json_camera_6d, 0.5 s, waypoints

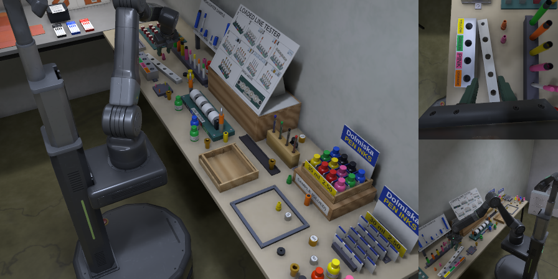R -220 -424 1969, -21 48 85, 84 -36 41, 40. Base. Camera 1088, -1 -76 -65
{"arm": {"position": [-0.220, -0.424, 1.969], "rotation": [-0.501, -0.801, 0.328, 0.840, -0.359, 0.406], "gripper": 0.040}, "base": [0.000, 0.000, 0.000]}

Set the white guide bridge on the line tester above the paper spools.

{"arm": {"position": [-0.235, -0.403, 2.038], "rotation": [-0.550, -0.780, 0.300, 0.802, -0.391, 0.452], "gripper": 0.040}, "base": [0.000, 0.000, 0.000]}
